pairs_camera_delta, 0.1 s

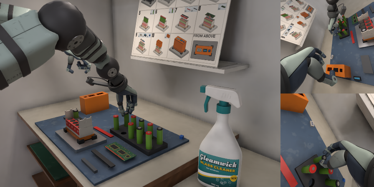R -51 66 858, 2 96 28, 57 -24 79, 19, tips 13 24 105, 20 56 106, 6 56 106, -8 34 55. L -251 -81 983, 3 96 28, -98 -2 17, 31, tips 12 -9 91, 13 -70 92, 5 -37 62, -8 -34 55. Base. Camera 378, -2 -96 -28

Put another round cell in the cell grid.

R: position x=+1 y=+4 z=+1 rotation rx=+0.1 ry=+0.0 rz=+0.0 grip=-9 thumb thumb_x=+0 thumb_y=+5 thumb_z=+0 index index_x=+0 index_y=-6 index_z=+0 middle middle_x=-1 middle_y=-6 middle_z=+0 ring ring_x=+0 ring_y=+0 ring_z=+0 | L: position x=+0 y=+0 z=+0 grip=+1 thumb thumb_x=+0 thumb_y=+0 thumb_z=+0 index index_x=+0 index_y=+0 index_z=+0 middle middle_x=+0 middle_y=+0 middle_z=+0 ring ring_x=+0 ring_y=+0 ring_z=+0 | base forward=+0 left=+0 turn_left=+0.0
